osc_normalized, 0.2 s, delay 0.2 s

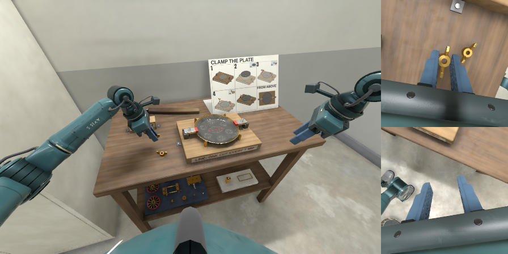R 442 -348 157, 23 24 -94, 76 -65 1, 40. L 531 149 69, 10 -33 -94, -96 -29 0, 19. Base. Head 0 41. Camera 114 0 481, 76 0 -66, 0 -100 0

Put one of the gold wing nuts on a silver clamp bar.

[0.000, 0.000, 0.000, 0.000, 0.000, 0.000, 0.27, 0.047, -0.265, 0.099, 0.002, 0.005, 0.113, 0.99, 0.000, 0.000, 0.000, 0.000, 0.000]
